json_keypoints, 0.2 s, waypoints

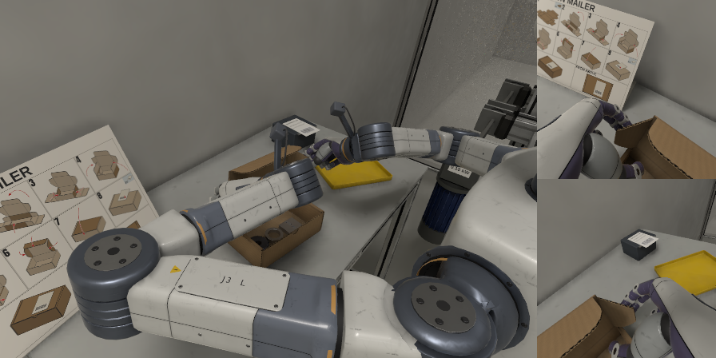R 543 -113 168, 52 48 -71, 58 -81 -12, 47, tips 15 17 124, 24 78 125, 6 81 125, -10 40 65, -21 39 58. L 539 97 169, 53 -47 -70, -56 -82 12, 47, tips 15 -17 125, 24 -78 125, 7 -80 125, -10 -41 62, -21 -39 57. Base. Camera 32 507 675, 59 -57 -57, -66 -75 7
{"right": {"points": [480.9, -170.7, 253.3, 523.7, -86.3, 172.2, 562.5, -140.5, 164.1], "thumb": [15.5, 17.4, 124.2], "index": [23.6, 78.4, 125.1], "middle": [6.4, 80.6, 125.0], "ring": [-10.0, 40.2, 64.7], "little": [-21.1, 38.8, 58.0]}, "left": {"points": [475.2, 153.8, 253.0, 520.5, 69.9, 172.9, 558.0, 124.7, 164.7], "thumb": [15.4, -17.3, 124.5], "index": [23.6, -78.1, 125.0], "middle": [6.5, -80.2, 124.9], "ring": [-9.8, -40.5, 62.4], "little": [-21.4, -39.2, 57.0]}, "base": [0.0, 0.0, 0.000]}

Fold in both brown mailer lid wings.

{"right": {"points": [480.4, -173.4, 255.2, 522.8, -89.3, 174.0, 561.3, -141.9, 166.1], "thumb": [15.7, 17.2, 124.2], "index": [23.9, 76.5, 125.4], "middle": [6.3, 79.5, 125.2], "ring": [-10.0, 40.3, 66.1], "little": [-21.0, 39.1, 59.6]}, "left": {"points": [474.4, 156.1, 255.0, 519.4, 72.4, 174.7, 556.5, 125.6, 166.7], "thumb": [15.2, -17.0, 124.5], "index": [23.6, -76.4, 125.2], "middle": [6.5, -78.5, 125.4], "ring": [-9.8, -40.6, 64.4], "little": [-21.4, -39.3, 59.2]}}
